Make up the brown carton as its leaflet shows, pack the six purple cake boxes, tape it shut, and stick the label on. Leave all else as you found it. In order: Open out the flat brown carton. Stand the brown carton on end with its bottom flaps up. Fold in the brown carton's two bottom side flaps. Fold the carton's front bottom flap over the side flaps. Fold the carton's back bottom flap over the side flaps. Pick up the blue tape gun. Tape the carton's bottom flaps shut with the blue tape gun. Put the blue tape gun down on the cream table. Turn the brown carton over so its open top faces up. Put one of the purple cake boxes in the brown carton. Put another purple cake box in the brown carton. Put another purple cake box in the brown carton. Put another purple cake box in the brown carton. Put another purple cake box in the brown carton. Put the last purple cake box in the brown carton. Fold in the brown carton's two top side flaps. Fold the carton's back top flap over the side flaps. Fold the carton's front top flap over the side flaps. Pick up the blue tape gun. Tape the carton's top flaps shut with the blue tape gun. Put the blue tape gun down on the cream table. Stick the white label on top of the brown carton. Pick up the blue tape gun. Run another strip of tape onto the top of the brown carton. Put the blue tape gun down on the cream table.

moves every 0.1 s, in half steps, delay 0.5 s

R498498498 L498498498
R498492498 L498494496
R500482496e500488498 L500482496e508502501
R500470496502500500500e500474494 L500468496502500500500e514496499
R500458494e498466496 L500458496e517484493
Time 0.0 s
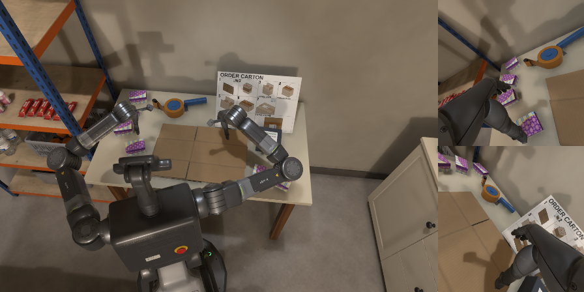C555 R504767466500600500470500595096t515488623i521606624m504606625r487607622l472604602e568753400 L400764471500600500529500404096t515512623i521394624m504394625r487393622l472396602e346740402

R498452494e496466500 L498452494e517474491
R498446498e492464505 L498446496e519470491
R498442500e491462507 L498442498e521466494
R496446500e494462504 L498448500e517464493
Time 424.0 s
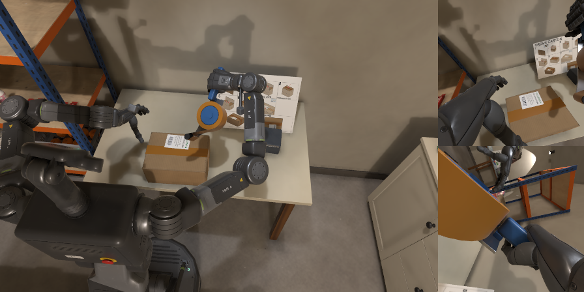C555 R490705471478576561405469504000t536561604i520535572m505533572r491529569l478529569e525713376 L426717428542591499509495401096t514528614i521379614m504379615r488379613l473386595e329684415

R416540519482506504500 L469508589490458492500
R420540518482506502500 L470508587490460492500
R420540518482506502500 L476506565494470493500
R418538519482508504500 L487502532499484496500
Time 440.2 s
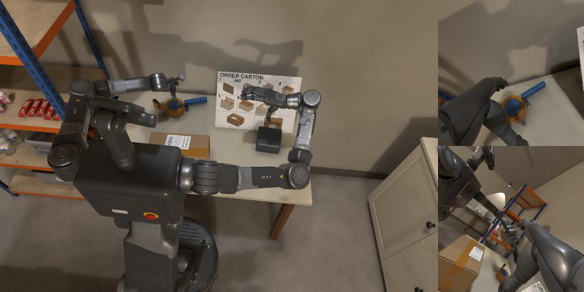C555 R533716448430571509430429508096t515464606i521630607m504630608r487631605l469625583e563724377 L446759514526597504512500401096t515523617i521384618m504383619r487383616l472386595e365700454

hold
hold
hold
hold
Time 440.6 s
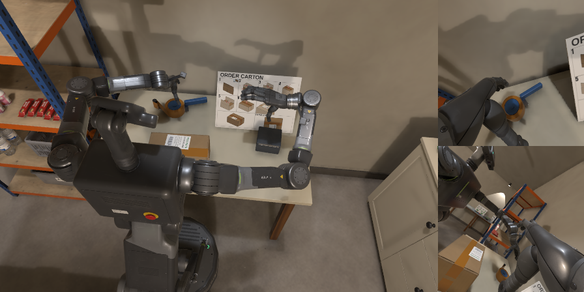C555 R533716448430571509430429508096t515464606i521630607m504630608r487631605l469625583e563724377 L448755511526597503512500401096t515523617i521384618m504383619r487383616l472386595e365698455

hold
hold
hold
hold
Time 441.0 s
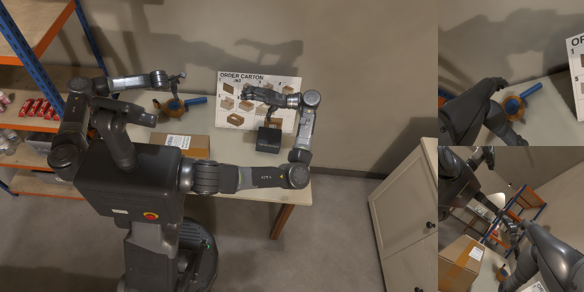C555 R533716448430571509430429508096t515464606i521630607m504630608r487631605l469625583e563724377 L448755511526597503512500401096t515523617i521384618m504383619r487383616l472386595e365698455

hold
hold
hold
hold
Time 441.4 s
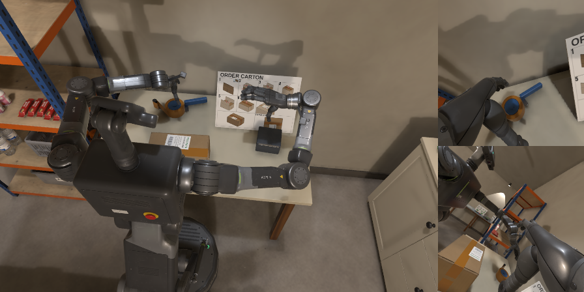C555 R533716448430571509430429508096t515464606i521630607m504630608r487631605l469625583e563724377 L448755511526597503512500401096t515523617i521384618m504383619r487383616l472386595e365698455

done
